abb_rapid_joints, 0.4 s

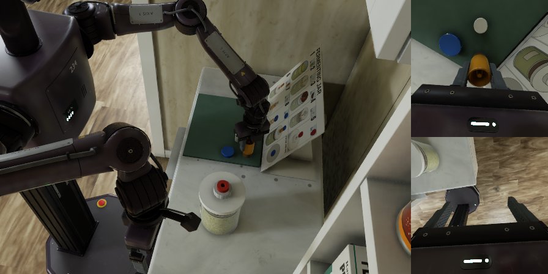R joints 155 45 -143 108 -80 39 136, 445 -296 366, 0 0 -100, 0 -100 0, 110. L joints 94 25 -127 64 -59 18 -103, 593 232 61, 0 0 -100, 83 56 0, 37. Torso joints 818. Base. Camera 607 -571 1095, -13 61 -78, 97 24 2
T_ROB_R: MoveAbsJ [155.4,45.3,-142.5,107.9,-79.9,38.8,135.6], vmax, fine, tool0;
T_ROB_R: g_MoveTo 110.0;
T_ROB_L: MoveAbsJ [94.1,24.7,-126.7,64.0,-59.2,17.7,-102.8], vmax, fine, tool0;
T_ROB_L: g_MoveTo 37.2;
Set_torso [817.8];
Set_base [0.0,0.0,0.0];

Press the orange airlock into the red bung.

T_ROB_R: MoveAbsJ [155.5,45.3,-142.5,107.9,-79.9,38.8,135.6], vmax, fine, tool0;
T_ROB_L: MoveAbsJ [95.4,25.2,-126.5,65.0,-60.1,17.9,-102.7], vmax, fine, tool0;
T_ROB_L: g_MoveTo 0.0;
